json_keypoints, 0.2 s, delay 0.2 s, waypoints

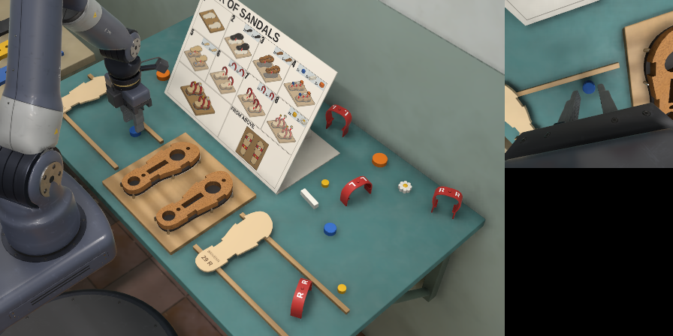R 375 157 39, 0 -1 -100, 1 -100 1, 35. Base. Camera -179 -897 1176, 44 50 -75, 76 -65 0
{"arm": {"points": [375.1, 158.1, 159.3, 374.8, 185.0, 39.1, 375.3, 129.5, 39.5]}, "base": [0.0, 0.0, 0.000]}

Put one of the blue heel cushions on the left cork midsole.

{"arm": {"points": [375.1, 157.9, 143.3, 374.8, 185.0, 23.1, 375.3, 129.5, 23.5]}, "base": [0.6, -0.4, 0.001]}
